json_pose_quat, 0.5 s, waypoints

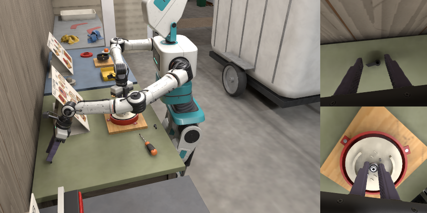R 360 101 930, 0 0 -100, -81 -59 0, 22. L 739 396 898, 49 8 -87, 16 -99 0, 52. Base. Camera 420 1500 1745, -17 -85 -50, -98 20 0
{"right": {"position": [0.360, 0.101, 0.930], "rotation": [0.002, -0.892, 0.451, 0.000], "gripper": 0.022}, "left": {"position": [0.739, 0.396, 0.898], "rotation": [0.022, -0.963, -0.076, -0.258], "gripper": 0.052}, "base": [0.000, 0.000, 0.000]}

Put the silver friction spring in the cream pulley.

{"right": {"position": [0.359, 0.101, 0.930], "rotation": [0.002, -0.890, 0.456, -0.001], "gripper": 0.037}, "left": {"position": [0.740, 0.400, 0.882], "rotation": [0.021, -0.963, -0.076, -0.257]}, "base": [-0.001, 0.000, 0.000]}
